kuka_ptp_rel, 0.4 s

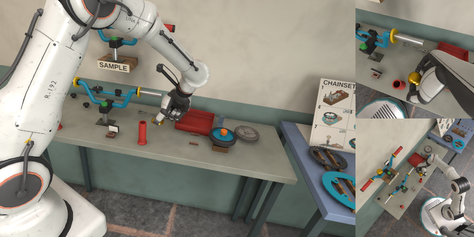R joints 10 25 101 17 64 -60, 586 47 888, -46 27 -85, 86 39 -34, 28, tips 23 33 155, 23 99 156, 9 64 89, -15 60 79, -31 59 72. Torso joints 463. Base. Camera -29 -403 1377, 74 42 -52, 54 -83 10

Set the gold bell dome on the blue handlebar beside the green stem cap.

PTP_REL {A1 -6.96, A2 -8.40, A3 4.08, A4 -11.91, A5 -1.49, A6 25.46}
GRIP(12.8)
